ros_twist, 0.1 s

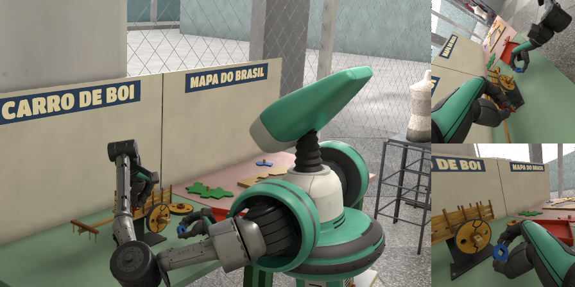R 481 -132 81, 84 10 -54, 33 -87 36, 31, tips 15 22 124, 24 67 126, 6 69 125, -10 42 56, -22 42 51. L 519 59 224, 34 -6 -94, 9 100 -3, 2, tips 15 -38 124, 23 -52 125, 6 -57 125, -10 -43 56, -22 -42 51. Camera -372 1251 817, 46 -85 -27, -87 -49 4

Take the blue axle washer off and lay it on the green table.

right_twist: {linear: {x: -0.017, y: -0.033, z: -0.027}, angular: {x: -0.26, y: 0.52, z: 0.34}}
right_gripper: {position: 0.016}
right_thumb: {thumb_x: 0.000, thumb_y: 0.000, thumb_z: 0.000}
right_index: {index_x: 0.000, index_y: 0.000, index_z: 0.000}
right_middle: {middle_x: 0.000, middle_y: 0.000, middle_z: 0.000}
right_ring: {ring_x: 0.000, ring_y: 0.000, ring_z: 0.000}
right_little: {little_x: 0.000, little_y: 0.000, little_z: 0.000}
left_twist: {linear: {x: 0.000, y: 0.000, z: 0.000}, angular: {x: 0.00, y: 0.00, z: 0.00}}
left_gripper: {position: 0.000}
left_thumb: {thumb_x: 0.000, thumb_y: 0.000, thumb_z: 0.000}
left_index: {index_x: 0.000, index_y: 0.000, index_z: 0.000}
left_middle: {middle_x: 0.000, middle_y: 0.000, middle_z: 0.000}
left_ring: {ring_x: 0.000, ring_y: 0.000, ring_z: 0.000}
left_little: {little_x: 0.000, little_y: 0.000, little_z: 0.000}
